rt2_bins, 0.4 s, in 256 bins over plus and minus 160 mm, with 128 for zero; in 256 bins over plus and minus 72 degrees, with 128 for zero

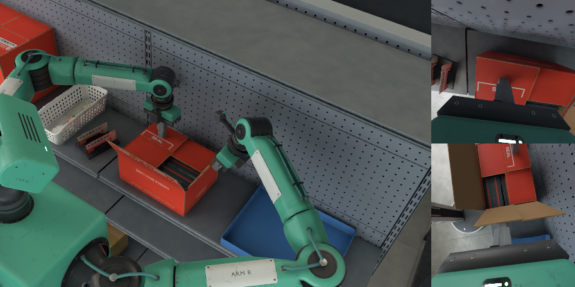R 548 -196 222, 1 43 -90, 100 -2 0, 0. L 631 57 137, 0 0 -100, -2 -100 0, 0. Base. Camera -235 -583 1182, 63 32 -71, 53 -84 9

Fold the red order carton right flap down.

0 128 181 122 128 128 128 255 128 128 128 128 128 128 255 128 128 128
